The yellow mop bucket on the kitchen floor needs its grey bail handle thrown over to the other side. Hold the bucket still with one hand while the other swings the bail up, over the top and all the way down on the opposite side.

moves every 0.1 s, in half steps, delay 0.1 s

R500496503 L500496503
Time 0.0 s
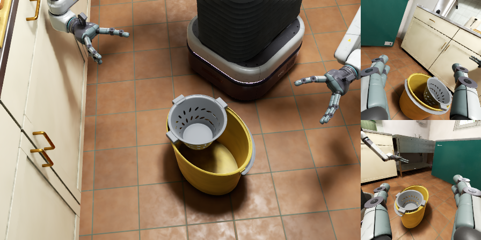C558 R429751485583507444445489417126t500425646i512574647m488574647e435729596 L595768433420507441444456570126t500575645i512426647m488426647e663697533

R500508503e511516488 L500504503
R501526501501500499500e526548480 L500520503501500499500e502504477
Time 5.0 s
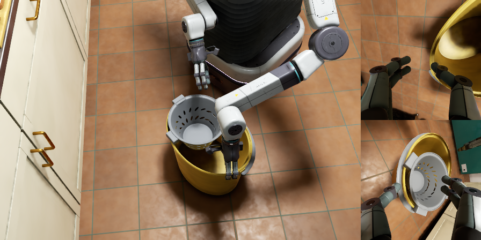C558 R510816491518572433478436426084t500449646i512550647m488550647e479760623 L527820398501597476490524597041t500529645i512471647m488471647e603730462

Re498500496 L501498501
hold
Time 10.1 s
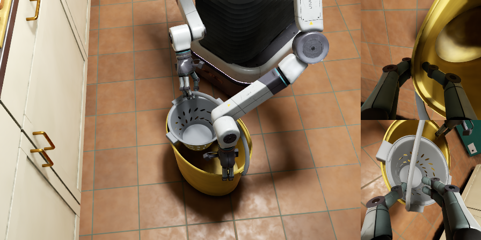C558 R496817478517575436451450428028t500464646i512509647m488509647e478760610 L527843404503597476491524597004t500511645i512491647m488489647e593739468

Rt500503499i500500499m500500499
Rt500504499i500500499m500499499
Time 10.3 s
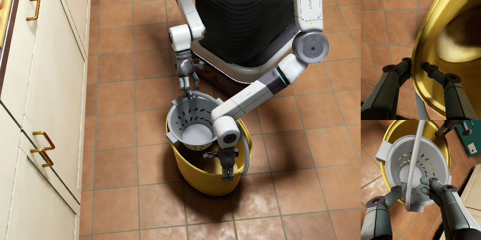C558 R496817478517575436451450428026t500464646i512506647m488507647e478760610 L527843404503597476491524597004t500511645i512491647m488489647e593739468

Ri500499500
hold
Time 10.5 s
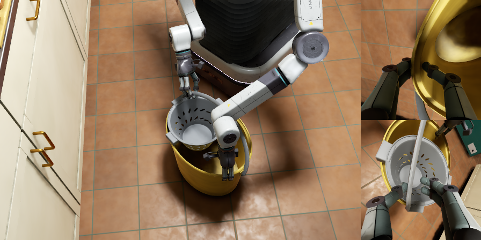C558 R496817478517575436451450428024t500466645i512507646m488507646e478760610 L527843404503597476491524597003t500511645i512491646m488489647e593739468

hold
hold
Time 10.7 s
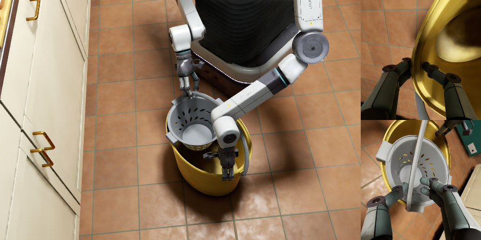C558 R496817478517575436451450428022t500467645i512506646m488506646e478760610 L527843404503597476491524597003t500511645i512491646m488489647e593739468

hold
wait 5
Rt500501500
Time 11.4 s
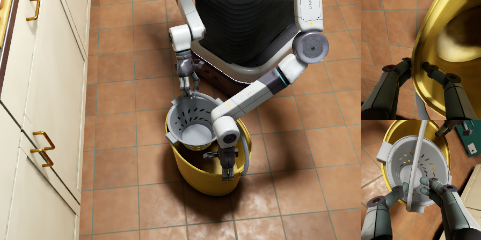C558 R496817478517575436451450428022t500467645i512506646m488506646e478760610 L527843404503597476491524597003t500511645i512491646m488489647e593739468

hold
hold
Rt500501500
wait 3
Rt500501500i500499500
Rm500499500
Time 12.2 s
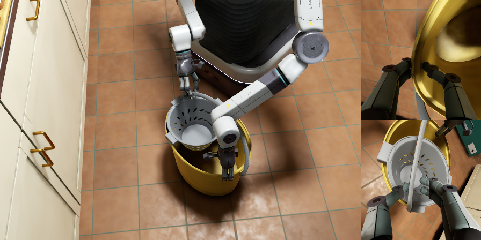C558 R496817478517575436451450428020t500468645i512505646m488505646e478760610 L527843404503597476491524597003t500511645i512491646m488489647e593739468

hold
hold
Rt500501500
hold
hold
Rt500501500
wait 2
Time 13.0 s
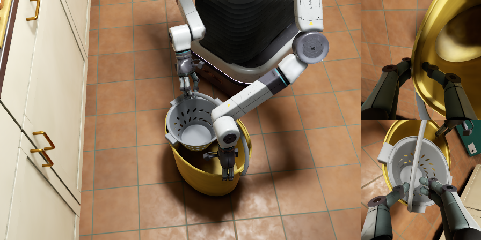C558 R496817478517575436451450428019t500469645i512504646m488504646e478760610 L527843404503597476491524597003t500511645i512491646m488489647e593739468

Rt500501500i500499500
Rm500499500
hold
Rt500501500
hold
hold
Rt500501500
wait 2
Rt500501500i500499500m500499500
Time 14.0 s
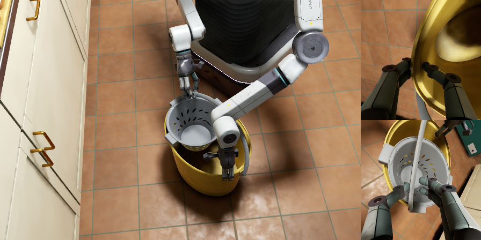C558 R496817478517575436451450428017t500469645i512504646m488504646e478760610 L527843404503597476491524597003t500511645i512491646m488489647e593739468

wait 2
Rt500501500
Rt500502500 Lt500496499m500506499
Lt500498499i500502499m500503499
Ri500499500 Lt500501500i500499500m500500499
Rm500499501 L499494504m500499500
Lt500502500i500499500m500499500
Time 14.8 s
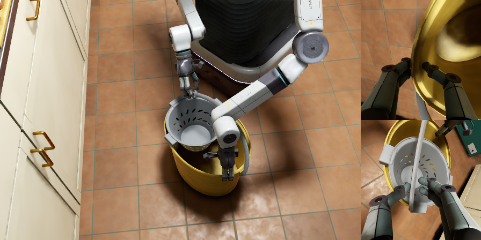C558 R496817478517575436451450428015t500471645i512503646m488503646e478760610 L527843404503597476491524597007t500512645i512489647m488487647e593739468

Rt500501500i500499500m500499500 Lt500503500i500499500m500499500
Rt500502500i500499500m500498500 Lt500504500i500497499m500497499
Ri500499500 Lt500509500i500490499m500491499
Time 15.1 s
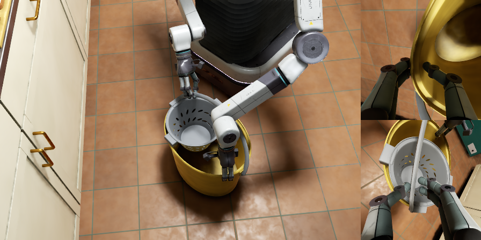C558 R496817478517575436451450428015t500471645i512502646m488503646e478760610 L527843404503597476491524597009t500513645i512488647m488486648e593739468

Ri500499500m500499500 Lt500513500i500484499m500486498
Rt500502500i500498500m500499500 Li500484499m500486498
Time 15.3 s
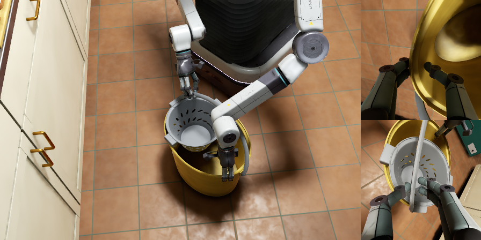C558 R496817478517575436451450428013t500472646i512502646m488502646e478760610 L527843404503597476491524597015t500516645i512485646m488483647e593739468

Li500492500m500493500
Rm500498500 Li500499501m500500501
